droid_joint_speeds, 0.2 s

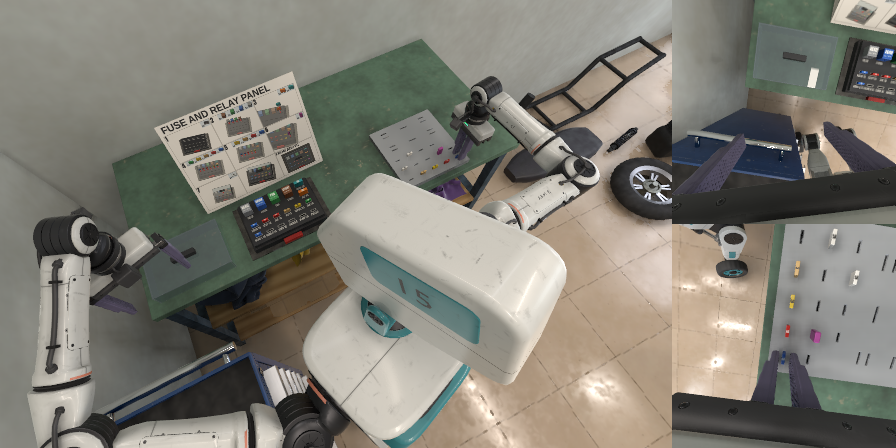R joints 116 109 -111 98 -98 95 -82, 267 -614 880, 0 0 -100, 95 -32 0, 17. L joints 124 47 -100 86 113 -106 40, 468 283 1116, 0 0 -100, 0 -100 0, 128. Torso joints 334. Base. Camera 25 133 1822, 34 -27 -90, -71 -70 -5

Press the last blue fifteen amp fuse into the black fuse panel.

[-0.03, 0.01, -0.05, 0.01, -0.01, -0.08, 0.01, 0.87, 0.00, 0.01, 0.00, 0.01, 0.00, 0.00, 0.00, 0.00, 0.002, 0.000, 0.000, 0.00]
